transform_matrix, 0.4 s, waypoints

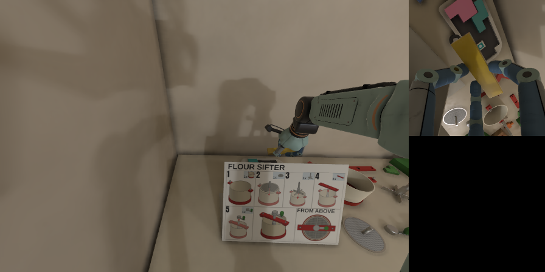R 506 -122 217, 34 -11 -94, 43 -87 26, 30, tips 0 -22 145, 25 14 147, -17 8 145. Base. Camera 63 210 628, 80 0 -60, 0 -100 0
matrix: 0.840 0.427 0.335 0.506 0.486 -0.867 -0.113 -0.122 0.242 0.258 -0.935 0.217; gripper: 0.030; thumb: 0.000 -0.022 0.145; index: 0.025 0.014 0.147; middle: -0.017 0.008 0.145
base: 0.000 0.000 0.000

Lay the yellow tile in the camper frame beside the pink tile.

matrix: 0.880 0.470 0.066 0.544 0.472 -0.881 -0.019 -0.107 0.050 0.048 -0.998 0.088; gripper: 0.015; thumb: 0.000 -0.020 0.144; index: 0.017 0.009 0.144; middle: -0.011 0.008 0.143
